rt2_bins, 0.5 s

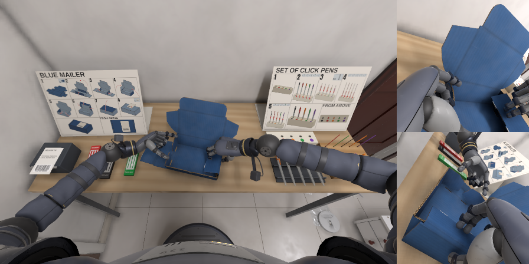R 429 -76 61, 15 23 -96, 24 94 26, 39, tips 15 17 124, 24 70 125, 7 70 125, -10 41 65, -21 39 59. L 474 114 83, -23 -92 -31, -97 24 2, 63, tips 16 7 124, 15 -100 125, 6 -43 74, -10 -40 66, -21 -39 60. Base. Head 0 54. Camera 123 0 671, 58 0 -81, 0 -100 0

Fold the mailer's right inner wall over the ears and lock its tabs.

0 128 128 128 128 128 128 156 128 128 128 128 128 128 128 128 128 128 128 128 128 128 128 129 129 116 128 128 128 114 127 122 128 128 132 128 128 128 128 128 128 128 128 128 128 128 128 128 128 128
